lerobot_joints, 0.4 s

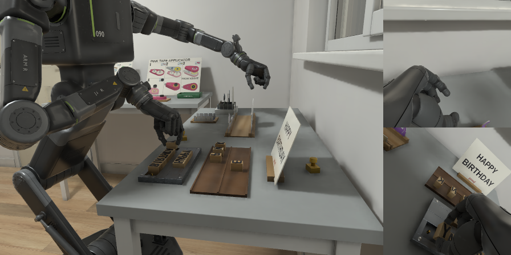R joints 16 27 -70 128 -16 -87 63, 291 -27 45, 10 3 -99, 98 17 10, 14, tips 15 26 124, 15 66 125, 6 44 63, -10 42 56, -22 41 51. L joints 57 81 -77 102 88 -19 44, 483 351 172, 16 -62 -77, -97 -25 0, 19, tips 15 -23 124, 15 -70 125, 6 -44 75, -10 -40 66, -21 -39 60. Torso joints 312. Base. Camera 674 -733 292, -39 88 -25, 92 40 -4
{"right_j1.pos": 16.0, "right_j2.pos": 26.5, "right_j3.pos": -70.0, "right_j4.pos": 127.8, "right_j5.pos": -15.6, "right_j6.pos": -87.0, "right_j7.pos": 63.2, "right_grip.pos": 14, "right_thumb_x.pos": 15.3, "right_thumb_y.pos": 26.4, "right_thumb_z.pos": 123.8, "right_index_x.pos": 14.8, "right_index_y.pos": 66.1, "right_index_z.pos": 125.0, "right_middle_x.pos": 6.4, "right_middle_y.pos": 44.4, "right_middle_z.pos": 63.0, "right_ring_x.pos": -10.1, "right_ring_y.pos": 42.0, "right_ring_z.pos": 56.0, "right_little_x.pos": -21.9, "right_little_y.pos": 41.5, "right_little_z.pos": 50.9, "left_j1.pos": 56.8, "left_j2.pos": 81.1, "left_j3.pos": -76.6, "left_j4.pos": 102.3, "left_j5.pos": 88.5, "left_j6.pos": -19.0, "left_j7.pos": 44.3, "left_grip.pos": 20, "left_thumb_x.pos": 15.2, "left_thumb_y.pos": -23.0, "left_thumb_z.pos": 124.1, "left_index_x.pos": 15.3, "left_index_y.pos": -70.4, "left_index_z.pos": 125.3, "left_middle_x.pos": 6.3, "left_middle_y.pos": -43.5, "left_middle_z.pos": 74.7, "left_ring_x.pos": -9.6, "left_ring_y.pos": -39.8, "left_ring_z.pos": 66.2, "left_little_x.pos": -21.2, "left_little_y.pos": -38.9, "left_little_z.pos": 59.9, "t1.pos": 312.5, "forward.pos": 0.0, "left.pos": 0.0, "turn_left.pos": 0.0}

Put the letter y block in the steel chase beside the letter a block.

{"right_j1.pos": 16.0, "right_j2.pos": 27.4, "right_j3.pos": -70.0, "right_j4.pos": 126.9, "right_j5.pos": -14.3, "right_j6.pos": -85.4, "right_j7.pos": 62.4, "right_grip.pos": 0, "right_thumb_x.pos": 15.3, "right_thumb_y.pos": 40.4, "right_thumb_z.pos": 120.8, "right_index_x.pos": 17.1, "right_index_y.pos": 53.1, "right_index_z.pos": 121.4, "right_middle_x.pos": 6.4, "right_middle_y.pos": 44.0, "right_middle_z.pos": 63.1, "right_ring_x.pos": -10.1, "right_ring_y.pos": 43.0, "right_ring_z.pos": 56.0, "right_little_x.pos": -21.3, "right_little_y.pos": 41.0, "right_little_z.pos": 51.1, "left_j1.pos": 56.8, "left_j2.pos": 81.1, "left_j3.pos": -76.6, "left_j4.pos": 102.3, "left_j5.pos": 88.5, "left_j6.pos": -19.0, "left_j7.pos": 44.2, "left_grip.pos": 20, "left_thumb_x.pos": 15.3, "left_thumb_y.pos": -22.8, "left_thumb_z.pos": 124.9, "left_index_x.pos": 14.9, "left_index_y.pos": -69.9, "left_index_z.pos": 125.4, "left_middle_x.pos": 5.7, "left_middle_y.pos": -43.6, "left_middle_z.pos": 73.9, "left_ring_x.pos": -9.7, "left_ring_y.pos": -39.8, "left_ring_z.pos": 66.2, "left_little_x.pos": -20.6, "left_little_y.pos": -38.9, "left_little_z.pos": 59.3, "t1.pos": 312.5, "forward.pos": 0.2, "left.pos": 0.0, "turn_left.pos": 0.0}
